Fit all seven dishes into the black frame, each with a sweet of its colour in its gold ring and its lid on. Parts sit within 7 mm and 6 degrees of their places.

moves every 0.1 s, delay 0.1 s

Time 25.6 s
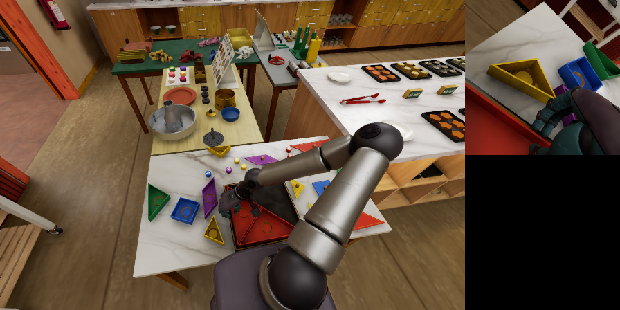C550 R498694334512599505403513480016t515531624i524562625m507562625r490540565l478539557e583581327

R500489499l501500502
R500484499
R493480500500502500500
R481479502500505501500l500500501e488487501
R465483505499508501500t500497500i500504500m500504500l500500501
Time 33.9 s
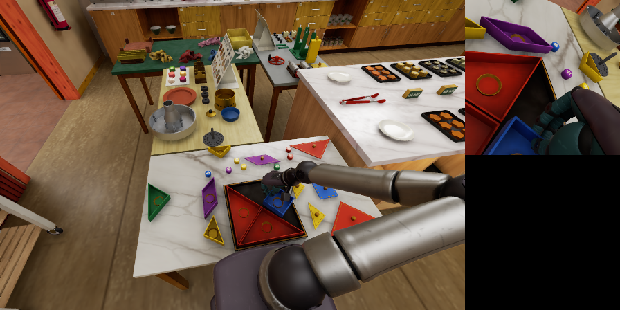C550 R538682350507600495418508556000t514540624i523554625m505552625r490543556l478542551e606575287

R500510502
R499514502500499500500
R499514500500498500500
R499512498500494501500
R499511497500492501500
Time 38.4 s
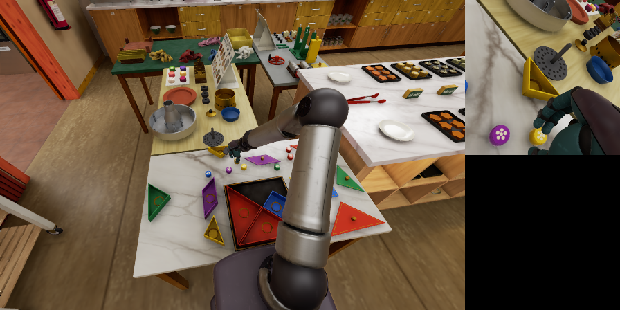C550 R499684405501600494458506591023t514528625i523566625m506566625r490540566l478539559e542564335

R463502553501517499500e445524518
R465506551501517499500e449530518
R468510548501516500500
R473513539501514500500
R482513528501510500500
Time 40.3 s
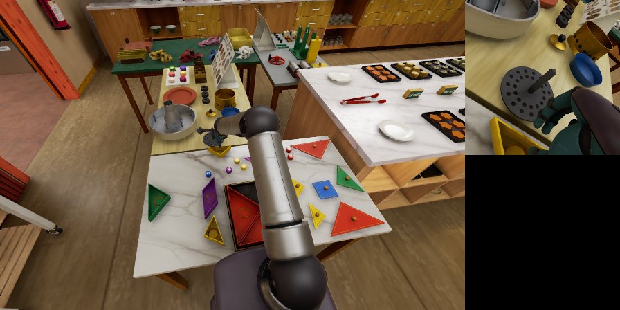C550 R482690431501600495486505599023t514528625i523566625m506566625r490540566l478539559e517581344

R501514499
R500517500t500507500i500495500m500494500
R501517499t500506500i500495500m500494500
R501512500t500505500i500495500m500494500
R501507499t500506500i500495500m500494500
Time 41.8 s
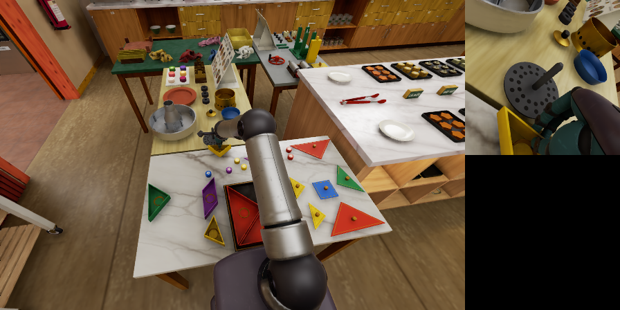C550 R482691431501600496486505599000t515540625i524555626m506554626r490540562l479540556e517581343

R512461483r500500497l500501498
R521473467500499500500
R529486454
R535495445t500508497r500501499l500501499
R537498442499499500500
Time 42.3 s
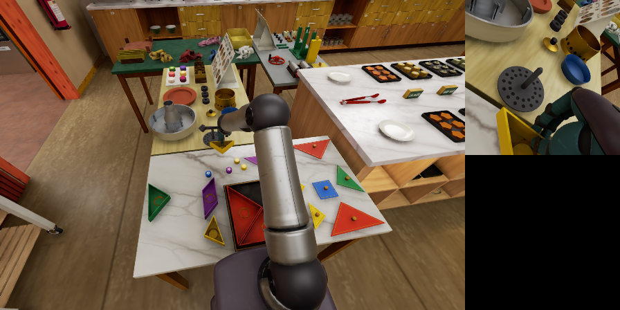C550 R489679420500600496486504599000t515540625i523555626m506554626r490540559l478541553e520564334

R537499442
R537500442499499500500r500501499
R537500442500499500500
R536500441500499500500
R537500441e490482475
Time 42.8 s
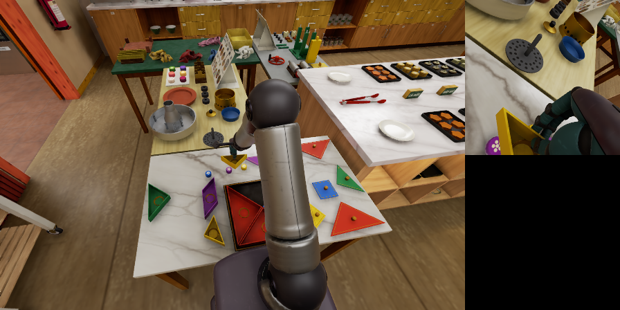C550 R506679392500600496484504599000t515540624i523555626m506554625r490542557l478541552e517551321

R537500442499499500500e493484478
R537500442e498486481
R536500443499499500500
R534503445
R531506450500499500500
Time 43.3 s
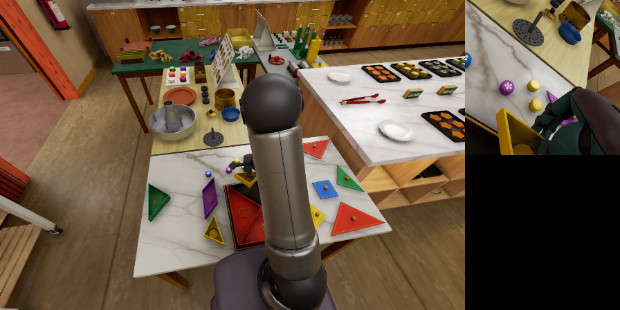C550 R520679370500600496483504598000t515540624i523555626m506554625r490542557l478541552e515545313

R525508461
R517507473
R510505485
hold
hold
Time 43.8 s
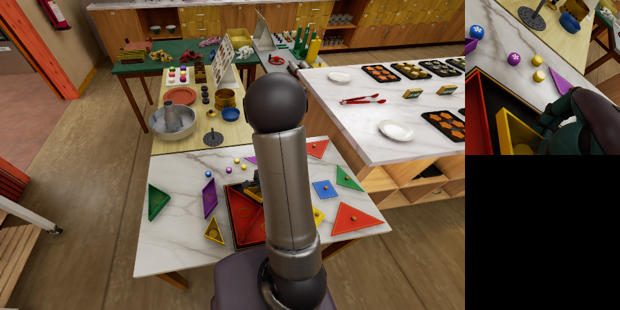C550 R529682357500600496482504598000t515540624i523555626m506554625r490542557l478541552e516546315

hold
R500504502
R499509504
R499513503500499500500
R500515500501498500500
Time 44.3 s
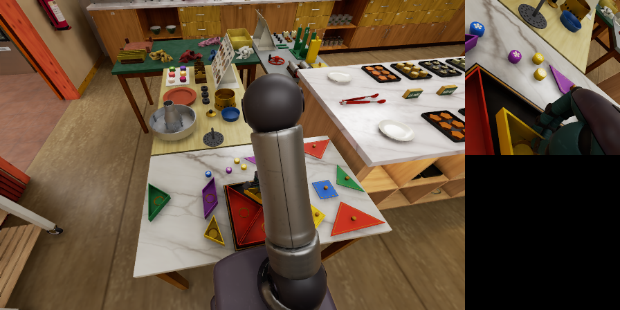C550 R528684358500600495482505598000t515540624i523555626m506554625r490542557l478541552e515548317

R502514496502496501500
R502513495502494502500
R502513495502495502500
R501515496
R501514497
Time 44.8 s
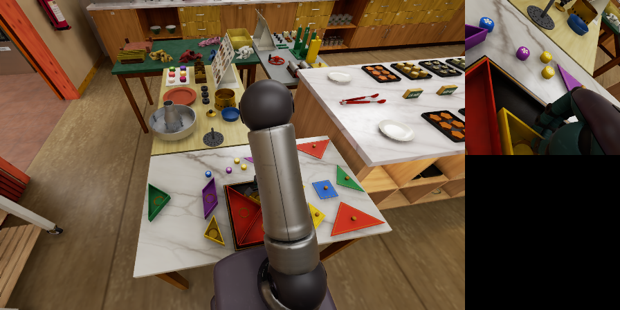C550 R529691356499600498476502597000t515540624i523555626m506554625r490542557l478541552e515555325

R501512499
R501507499
hold
hold
hold
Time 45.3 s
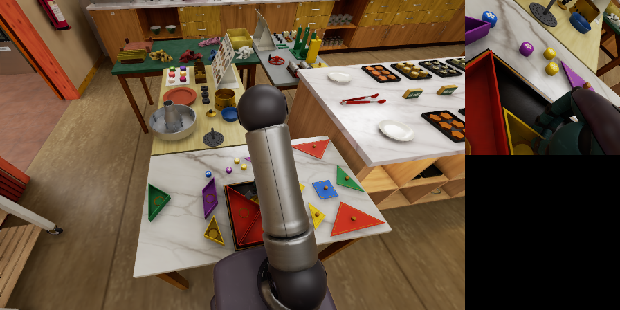C550 R529694356499600498476502597000t515540624i523555626m506554625r490542557l478541552e514558328

Rt500506498m500498499
Rt500502500i500499500m500499500
Rt500499500i500501500m500501500
Rt500497500i500504500m500503500
Rt500495500i500505500m500505500
Rt500492500i500508500m500509500r500500503l500500502
Rt500494500i500505500m500506500r500499504l501498505
Rr500499503
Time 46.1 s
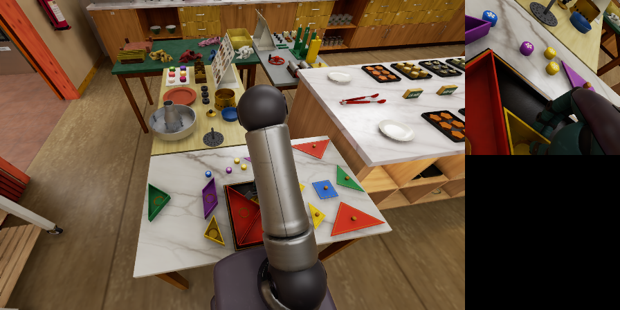C550 R529694356499600498476502597015t515532625i523562626m506562625r490541560l478541554e514558328

Rr500498504l500500503
Rl500500502
Rr500499503l500500502
Rr500500502
hold
R501496500r500501501l500499501e497498497
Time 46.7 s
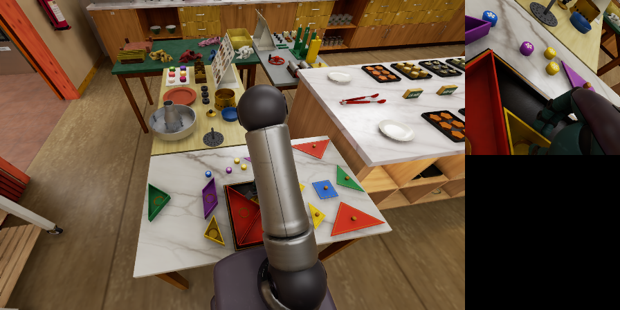C550 R529694356499600498476502597016t515531625i523563626m506562625r490540565l479540559e514558328

R501492500r500501501
R501486499
R499482498500501500500
R492479492500508500500
R486480486500514500500
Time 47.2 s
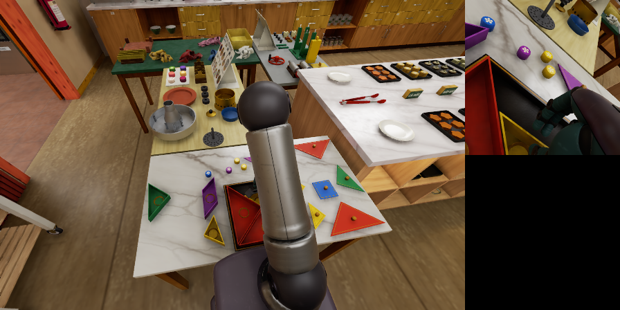C550 R528688356499600498478502598016t515531625i523563626m506562625r490540566l478539560e514553322

R487486486499513500500e467489473
Ri500499500e461502483
R498498497500503499500e457512491
R500500500e457517494
Re456521494
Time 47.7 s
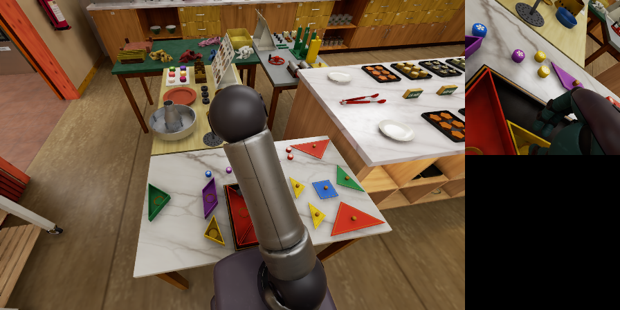C550 R525685352499600498490502599016t515531625i523562626m506562625r490540566l478539560e498553315

R501500499500500500500e455525493
Re454528492
Re454532491
Re454537490
R494499494500506500500t500497500i500504500m500503500e456528477
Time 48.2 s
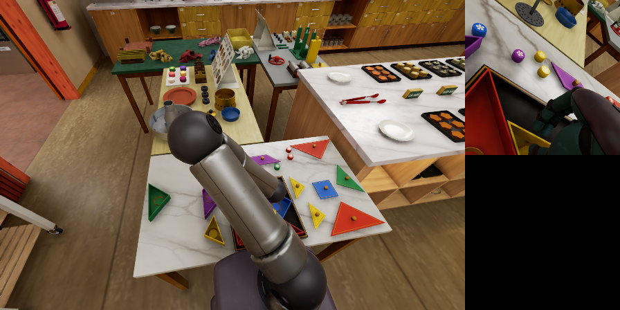C550 R525685352499600498490502599016t515531625i523562626m506562625r490540566l478539560e478565311

R482498484500517500500e461509454
R471498474500527500500t500497500m500503500e469490433
R466498468500533500500e478482422
R465499466499534500500e486481421
R465500466499534500500
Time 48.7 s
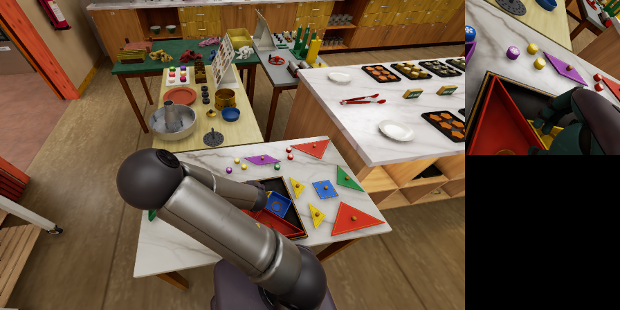C550 R513684343498600498526502596023t515528625i523566626m506566625r490540566l478539560e466563285

R465500466499534500500
R465500466499534500500
R465501466498534500500
R464504467498534500500e503499464
R465507468498533500500
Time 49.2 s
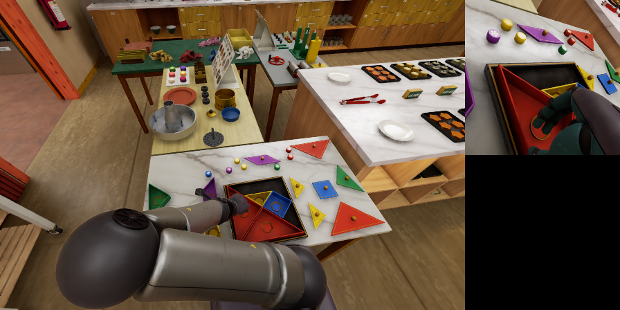C550 R497685329496600498571504571023t515528625i523566626m506566625r490540566l478539560e466560260

R468510470498532500500
R473511474498528500500
R480511481499520500500
R488509489499512500500
R495505495
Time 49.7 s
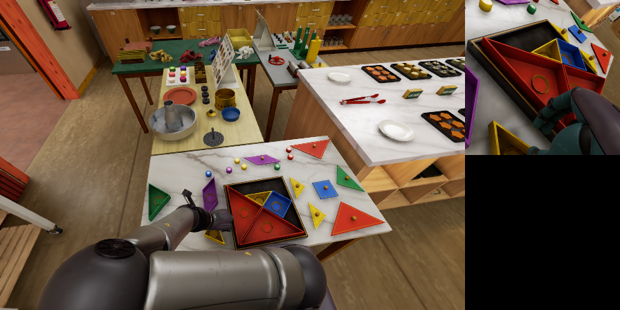C550 R486689318496600499592504540023t515528625i523566626m506566625r490540566l478539560e463564255

hold
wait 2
R501499500500500500500
R501500500
R501503501
R501507501t500507500i500494500m500495500
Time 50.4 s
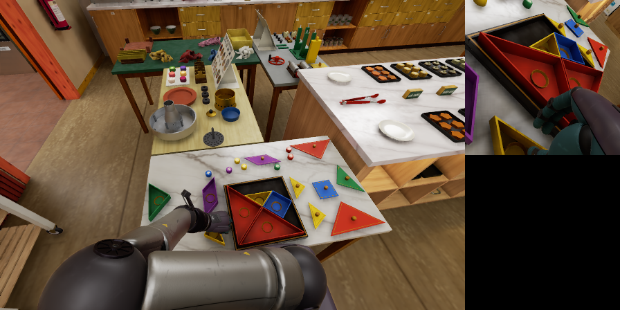C550 R486690318496600498592505538023t515528625i523566626m506566625r490540566l478539560e463565255

R501513501500501500500
R501517501i500494500m500495500
R502517500t500506500i500494500m500494500
R501513500t500505500i500494500m500495500
R502507500t500505500i500494500m500494500
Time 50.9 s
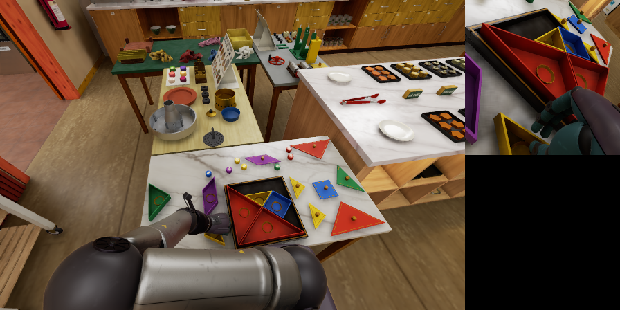C550 R486696318496600498593504537005t515537625i524557626m506558626r490540566l478539560e459570258

R501503500t500506500i500493500m500494500
Rt500504500m500494500
Rt500505498i499497499m500498499
Rt501509496i499496497m499498497r500500497l501500497
R500499499
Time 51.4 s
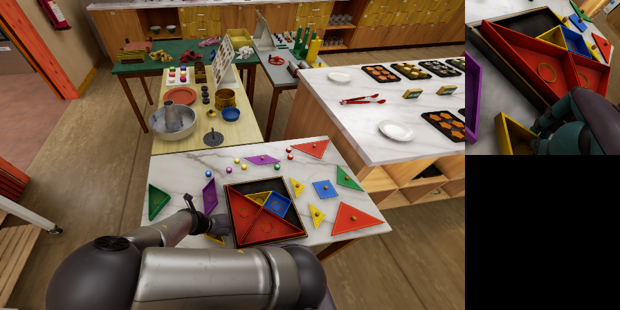C550 R486697318496600498593504537000t515539625i524553626m507554626r490540565l479539559e458570258

R501493500i499496498
R501485500t501507498m500497499r499500497l501501497
R501474500
R502464499
R507460500r500501497l500500498
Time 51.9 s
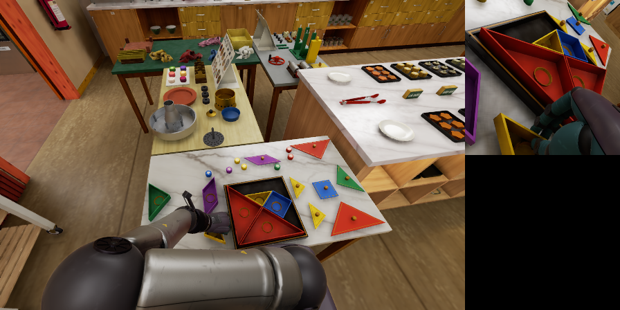C550 R486689318496600498593504538000t515539624i524553625m506555625r490540561l479540555e463564255

R516461502500501500500
R533472504500503500500
R548484507500504500500r500501498l500501499
R560494508500504500500
R564498509501504500500
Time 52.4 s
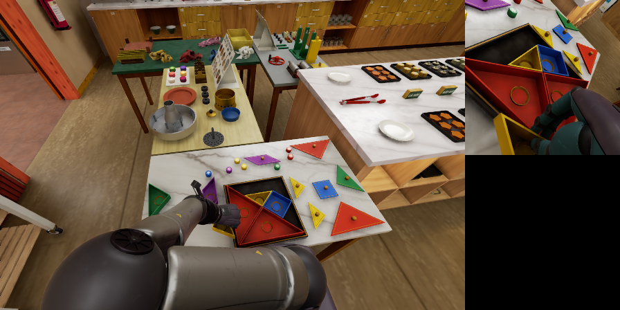C550 R500678321495600498594505534000t515539624i524553625m506555625r490542558l478540553e471554258

R565500509501505500500
R565500509501505500500
R565500509500505499500
R565499508500505499500
R565499508500505499500
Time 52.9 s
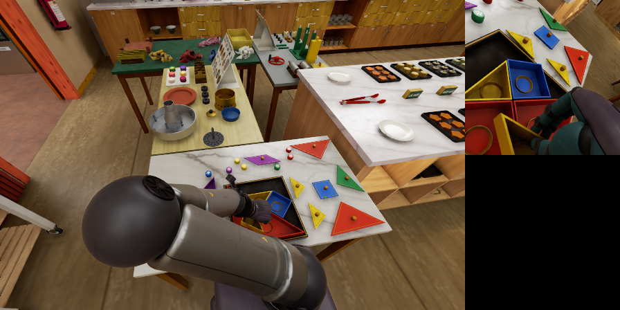C550 R528679325496600499596505527000t515539624i524553625m506555625r490542557l478541553e472554276

R565500508500505500500
R565500509500504500500
R564501509501504500500
R561503508501504499500
R555506506501504499500
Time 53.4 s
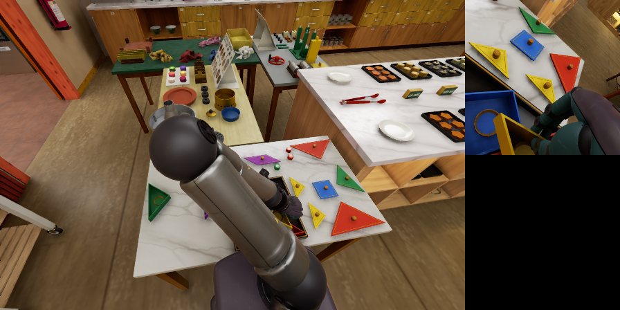C550 R555679328495600499598505521000t515539624i524553625m506555625r490542557l478541553e484554303

R543507505500503499500
R530507503500502500500
R516505501
hold
hold
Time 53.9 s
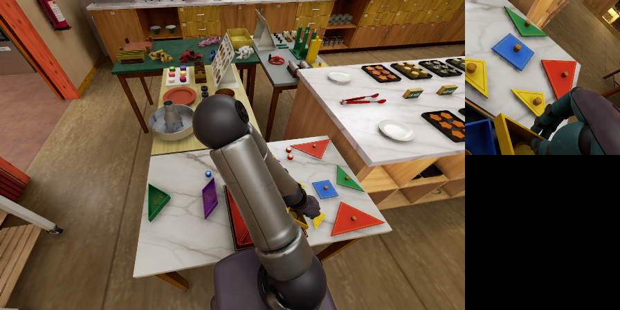C550 R568682330495600499598505518000t515539624i524553625m506555625r490542557l478541553e494556316

hold
hold
hold
R504503499
R506508499
R505513499500501500500t502508498r500501500l500501499
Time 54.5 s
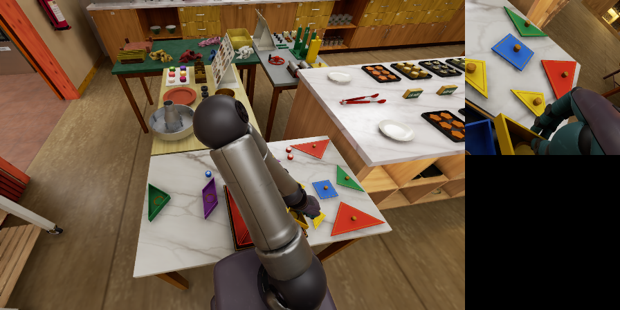C550 R568682330496600499598504518000t515539624i524553625m506555625r490542557l478541553e495557318

R502515499499502500500
R499514499499505501500
R497512499498506501500
R497513499498505501500
R499515499499503501500
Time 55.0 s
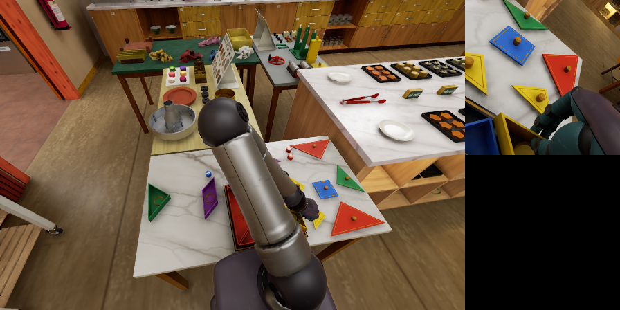C550 R568688330495600498599505513000t515540625i524553626m506555625r490543557l478542552e494563323

R500515500
R501513500
hold
hold
hold
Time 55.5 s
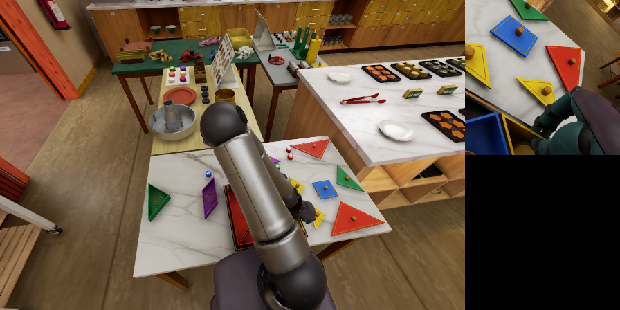C550 R568694330494600497599506511000t515540625i524553626m506555625r490543557l478542552e495567327

R501501499t501506498i499497499m500497499
Rt500502500i500499500m500499500
Rt500499500i500501500m500501500
Rt500497500i500503500m500503500
Rt500495500i500505500m500506500
Rt500491499i500509500m500508500r500500502l500500502
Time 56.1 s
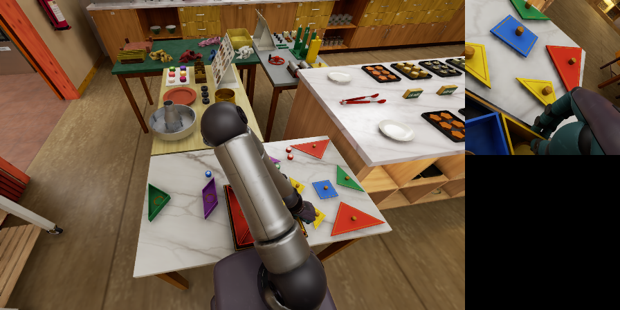C550 R568694330494600497599506511003t515537625i524555626m506557625r490543557l478542552e495568328

Rt500494500i500506500m500505500r500497504l501498505
Rr500497504l500499503
Rr500499503l500499502
Rr500500502l501499503
Rr500500502
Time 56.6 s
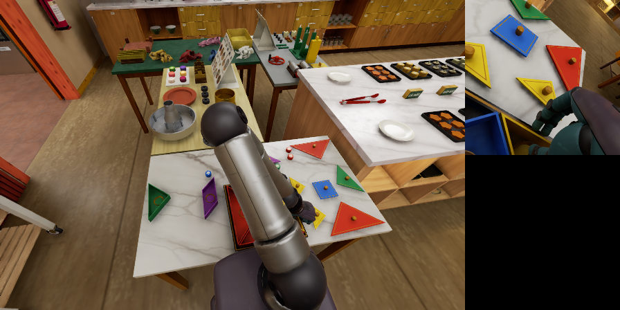C550 R568694330494600497599506511016t515531625i524562626m506563625r490540562l478540556e495568328

Rr500500502l501499503
R500499499r500500502l500500502
R500496500r500500502
R501492500r500500502
R501486499
R499481499
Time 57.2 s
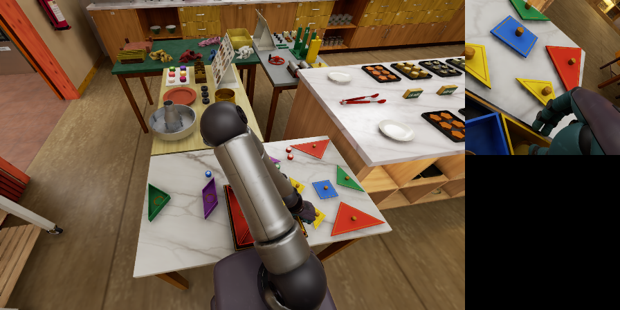C550 R568692330494600497599506511016t515531625i524562626m506563625r490540566l479539560e495565326

R487479503
R472480508t500497500i500504500m500503500
R456486514500499500500e467486458
R445492517
R439497519500498500500
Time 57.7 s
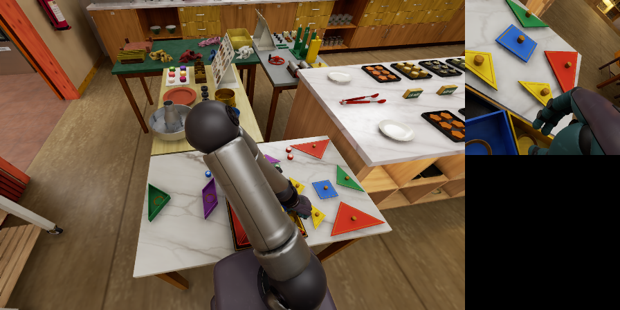C550 R557685333494600497599506512022t515528625i524565626m506565625r490540566l479539560e485558311

R437499519501498501500
R436500519
R437500519
R437500519500499501500
R437500519500498501500
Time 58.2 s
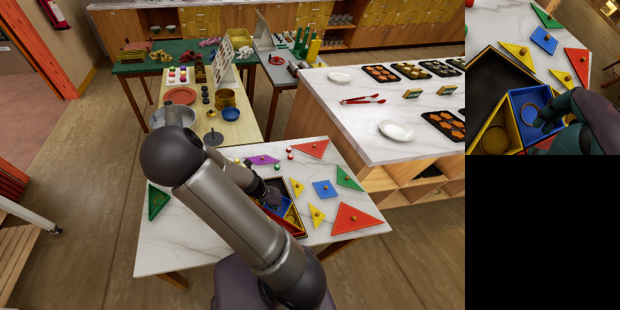C550 R530684342494600498599506513023t515528625i524566626m506565625r490540566l479539560e473560295

R437500519
R437500519501498501500
R437501519e488510490
R437503519501498501500e488512494
R440507518e487516499
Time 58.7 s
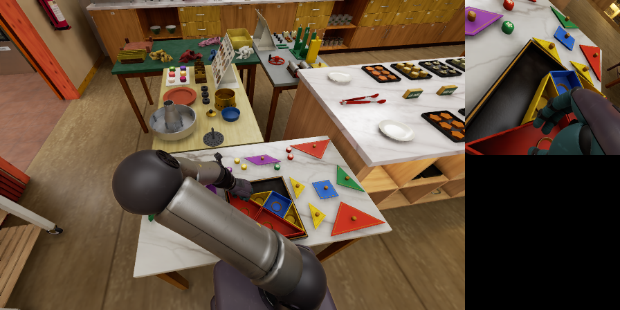C550 R502684351494600499599507516023t515528625i524566626m506565625r490540566l479539560e466564289

R446511517500498501500e485521501
R459512513
R473511508
R487507504
R496503501
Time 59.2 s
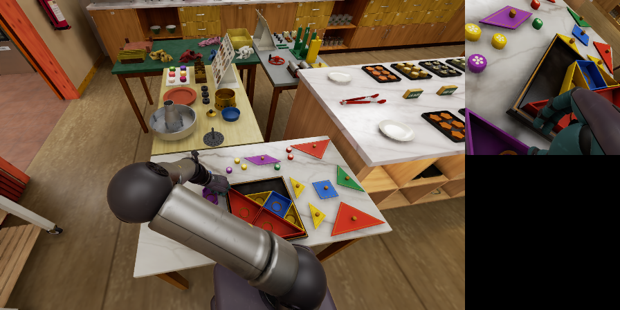C550 R482689357493600498598507518023t515528625i524566626m506565625r490540566l479539560e462572289

hold
hold
R501503499501500501500
R501507499t500508500i500494500m500495500
R501513499
R501517499500499501500i500494500m500495500
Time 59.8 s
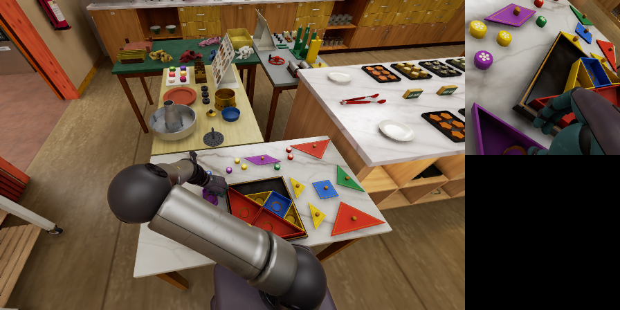C550 R481691357492600499598508518017t515531625i524564626m506563626r490540566l479539560e461573290

R501516500t500507500i500494500m500494500
R501513499t500506500i500494500m500494500
Rt500506500i500493500m500494500
R501503499t500505499i500493499m500494499
Ri499497499m500499499
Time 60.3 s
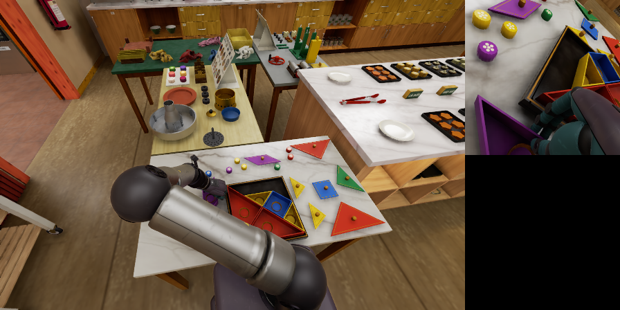C550 R482697357492600499598508519001t515539625i524555626m507555626r490540566l479539560e460576292

Rt501510496i499496498m499497498r500500499l500500499
Rt502515494i498495497m499496497r500500497l500500497
Rt502516494i498493497m499494497l501500497
Rr500500497
R501498499t502514495r500500497l501501498
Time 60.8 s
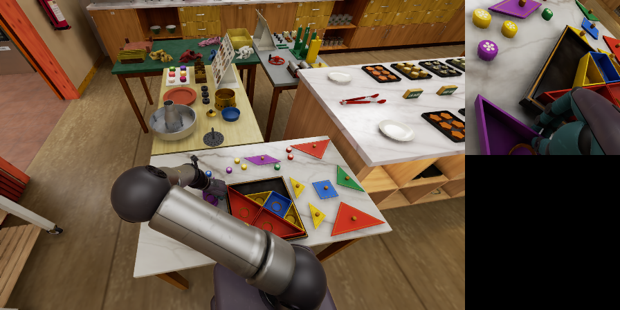C550 R481697357492600499598508519000t515541624i524555626m506555625r490540563l479539557e459576292

R501492499l500500498
R501484500r500500497l500500498
R501471500r500500497l500500498
R502462500500499500500
R505460500500493500500r500501497l500501498
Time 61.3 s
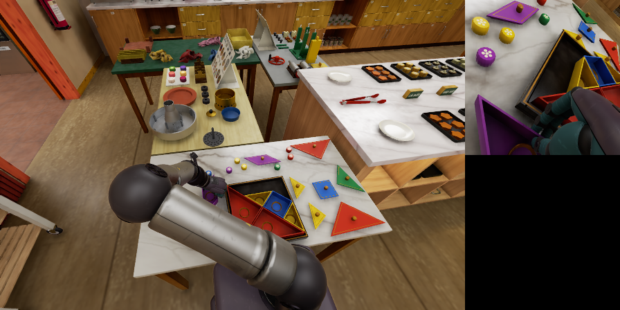C550 R481689357492600499598508519000t515541624i524555626m506555625r491540559l479540554e462571289

R510465502500486500500
R516475505500477500500
R522484508500471500500t501514495r499501499l500501499
R526492510500468500500
R527496510500467500500
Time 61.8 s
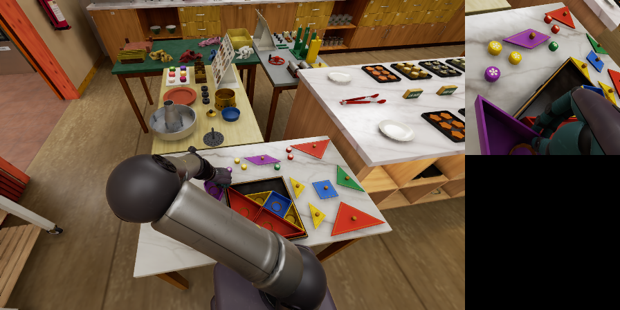C550 R488679360492600496586509550000t514541624i524555626m506555625r490541557l478541552e469559286

R527498510500467500500t502514495r500502499l500501499
R527499510501467500500
R527499510501467500500
R527499510501467500500
R527500510500467500500
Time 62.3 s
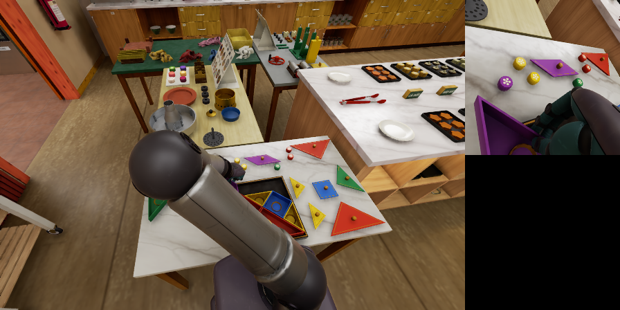C550 R500678365496600493551508585000t514541624i524554625m506555625r490543556l478542551e479553293

R527500509500467501500
R527501509500467501500
R527501509501467501500
R526503509501468500500e546495534
R524504509500471500500e543498531
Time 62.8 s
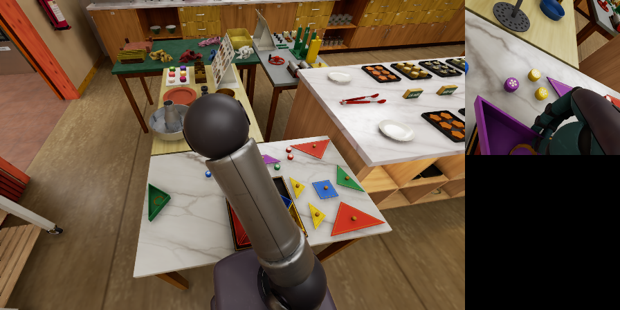C550 R511679369499600492504508600000t514541624i524554625m506555625r490543556l478542551e498548308

R521505507500478500500
R517505506500485501500
R511504503
hold
hold
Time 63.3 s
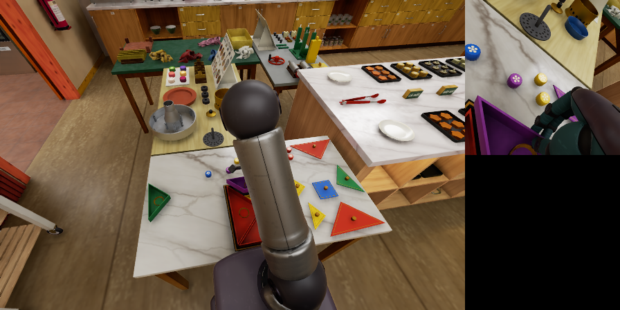C550 R517682371501600492482508598000t514541624i523554625m506555625r490543556l478542551e507549315

R501499499500500500500
hold
hold
R501504501
R501508502
R501513502
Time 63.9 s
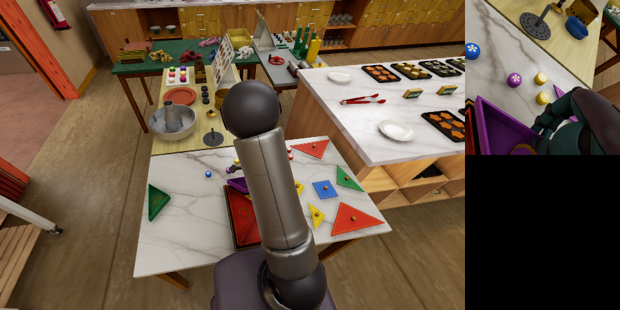C550 R517683372501600491482509598000t514541624i523554625m506555625r490543556l478542551e507550317

R501514500
R501515497
R500514495501501500500
R500514495
R500514497
